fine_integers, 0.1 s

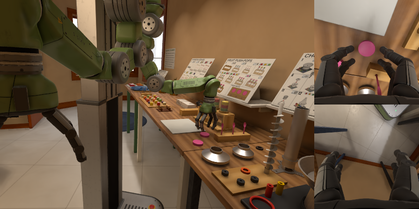R 67 -603 238, 0 0 -100, 71 70 0, 126, tips 18 -74 147, 18 74 147, -18 74 147, -18 -74 147. L 427 171 53, 0 0 -100, 76 65 0, 60, tips 18 38 147, 18 -38 147, -18 -38 147, -18 38 147. Base. Camera 317 -829 415, -17 95 -24, 98 19 5
6689,-60284,23791,12143,28960,34,12610,1847,-7384,14667,1842,7369,14672,-1842,7369,14671,-1842,-7367,14673,42682,17104,5338,-13202,-28504,26,5985,1808,3831,14659,1842,-3753,14674,-1842,-3793,14667,-1842,3792,14701,0,0,0

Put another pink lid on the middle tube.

6686,-60293,23783,12140,28955,15,12610,1847,-7381,14669,1842,7362,14674,-1842,7362,14674,-1842,-7362,14675,42674,17122,3409,-13206,-28496,23,6011,1808,3777,14727,1842,-3782,14677,-1842,-3841,14665,-1842,3784,14708,7,-17,0
